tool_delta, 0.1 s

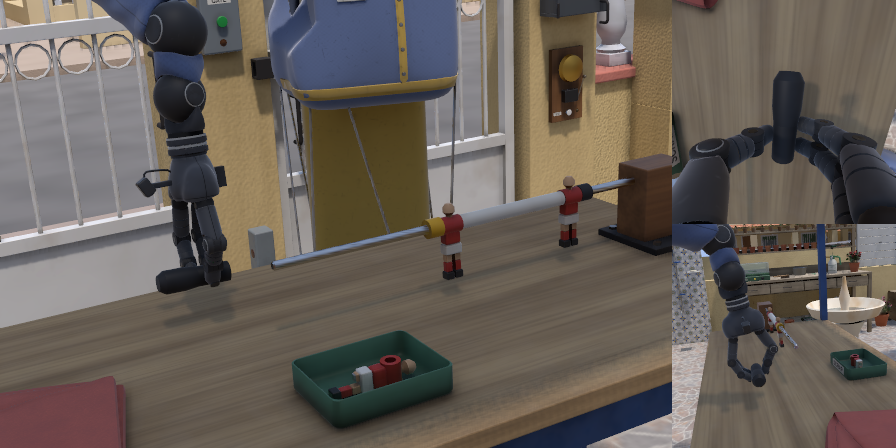R -229 496 1322, 6 99 -15, -45 17 88, 24, tips 0 -23 176, 15 24 177, -15 23 178. Camera 1378, -2 31 95, 100 7 0

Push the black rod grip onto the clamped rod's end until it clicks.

R499453489509500500485t500516493i500486496m500485496
